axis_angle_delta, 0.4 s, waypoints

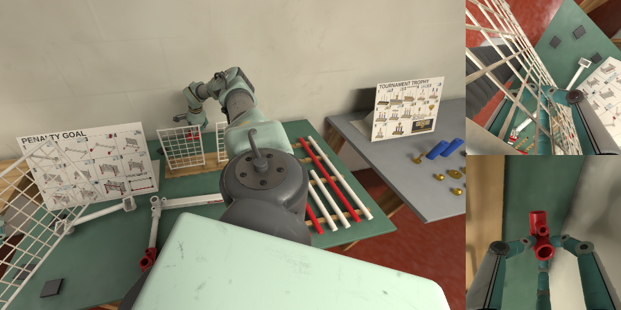R 429 -761 109, 20 -22 -96, 18 -95 25, 27, tips 0 -22 146, 18 10 146, -19 11 146. L 525 -80 334, 0 0 -100, 100 7 0, 0, tips 0 6 146, 6 -1 146, -4 -1 146. Base. Head -74 46. Camera 49 -82 714, 19 -67 -72, -96 -27 0

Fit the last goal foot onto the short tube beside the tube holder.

right position: -0.1 1.3 12.4; rotation: 0.08 0.09 -0.99 8.9; gripper: 1.2; thumb: 0.0 0.8 -0.3; index: -0.9 -0.4 -0.3; middle: 0.9 -0.7 -0.4
left position: 0.0 0.0 0.1; gripper: 2.4; thumb: 0.0 -1.9 -1.2; index: -2.6 1.3 -2.0; middle: 2.5 1.3 -2.0
base: 0.0 0.0 0.0
head: 0.1 0.0
